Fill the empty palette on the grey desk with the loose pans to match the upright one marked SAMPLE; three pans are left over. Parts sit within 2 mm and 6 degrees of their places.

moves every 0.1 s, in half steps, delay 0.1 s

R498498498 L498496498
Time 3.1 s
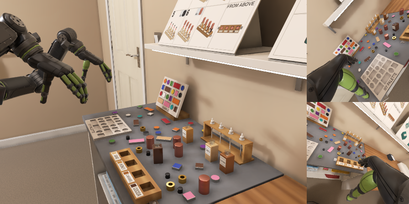C518 R432550413500600499600500505096t515488623i521606624m504606625r487607622l472604602e409519335 L431559512499600500400499495096t515512623i521394624m504394625r487393622l472396602e356562530

R498492498 L498492498
R498480498e500482502 L498478498e500482500
R498462498e500464502 L498462498e498464500
R498450498e500454502 L498448496e500454500
R498448496e498454502 L498448496e504456500
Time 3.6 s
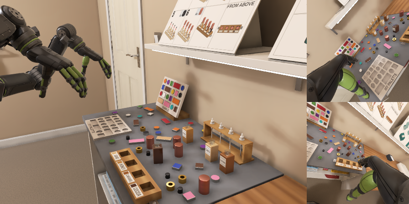C518 R432546413500600499600500505096t515488623i521606624m504606625r487607622l472604602e409515336 L431555512499600499400499495096t515512623i521394624m504394625r487393622l472396602e357558530

R498452498e498456502 L500452498e504458500
R498462498e500462502 L500460498e496462500
R498476498e504470500 L498474498e488468503
hold
hold
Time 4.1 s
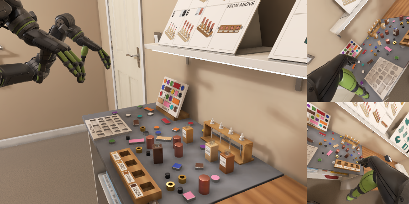C518 R432535413500600499600500505096t515488623i521606624m504606625r487607622l472604602e409504335 L431544512499600500400499495096t515512623i521394624m504394625r487393622l472396602e357547530

hold
hold
hold
B503501502
B510504509
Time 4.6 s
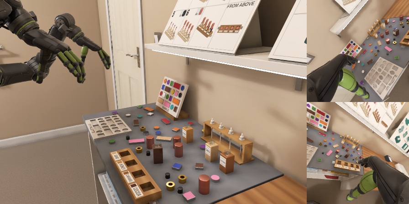C518 R432535413500600499600500505096t515488623i521606624m504606625r487607622l472604602e409504335 L431544512499600499400499495096t515512623i521394624m504394625r487393622l472396602e356547530

B521508520
B532513530
B542517539
B549521545
B553523550
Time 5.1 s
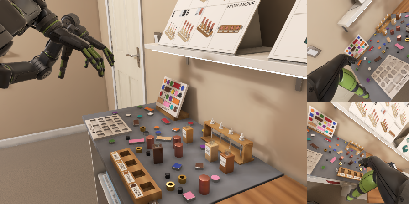C518 R445535430500600500599500515096t515488623i521606624m504606625r487607622l472604602e426504349 L434544529499600500401499485096t515512623i521394624m504394625r487393622l472396602e358547538

B556524552
B556524553
B554524551
B550522547
B544518541
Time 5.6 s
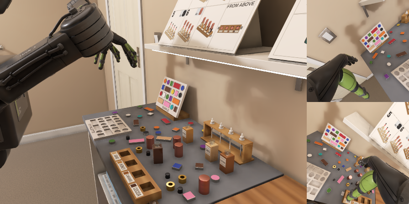C518 R465535468500600499594500534096t515488623i521606624m504606625r487607622l472604602e462504384 L436544563499600499406499466096t515512623i521394624m504394625r487393622l472396602e359547557

B535514533
B525510523
B514506513
hold
hold
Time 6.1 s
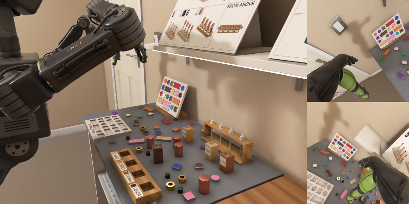C518 R472535487500600499590500543096t515488623i521606624m504606625r487607622l472604602e479503406 L434544579499600499409499458096t515512623i521394624m504394625r487393622l472396602e357547568

hold
hold
hold
hold
hold
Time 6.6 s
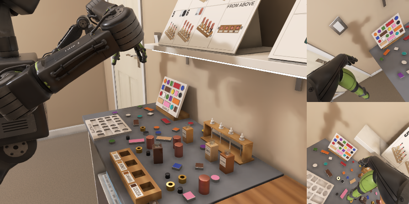C518 R472535487500600499591500542096t515488623i521606624m504606625r487607622l472604602e479504407 L434544579499600499409499458096t515512623i521394624m504394625r487393622l472396602e358547568

hold
hold
Ri499500500m500495500r500499500
Ri497500500m500471496r500482501l500495503 L500498498
Ri495500500m501447477r501452490l503467506
